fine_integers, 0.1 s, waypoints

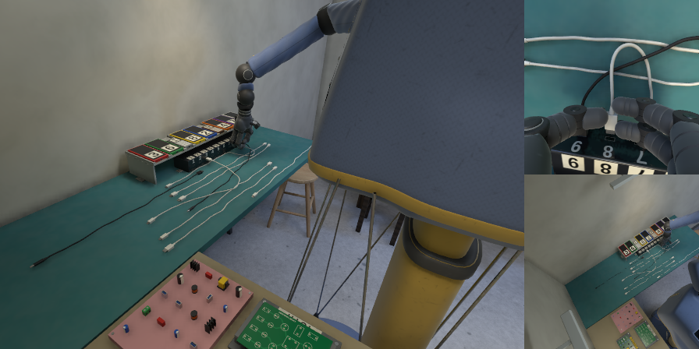R 710 -451 33, 14 -13 -98, 5 99 -12, 6, tips 0 -16 159, 15 10 161, -15 15 161. Base. Camera -7 686 629, 40 -77 -49, -87 -49 5
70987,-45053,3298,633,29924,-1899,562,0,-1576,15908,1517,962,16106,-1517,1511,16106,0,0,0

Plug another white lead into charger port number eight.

72233,-45165,2931,643,29913,-1759,0,0,-659,15393,1517,185,15677,-1517,631,15686,-6,-9,-10
